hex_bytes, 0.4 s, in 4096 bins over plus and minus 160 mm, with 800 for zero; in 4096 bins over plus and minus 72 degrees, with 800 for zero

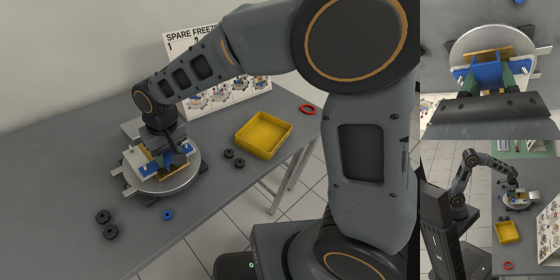R -103 434 369, 0 100 0, -78 0 -62, 40. Base. Camera 529, 1 71 70, 100 -2 0

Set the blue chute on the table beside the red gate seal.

8047FD698800800800AF6800800800
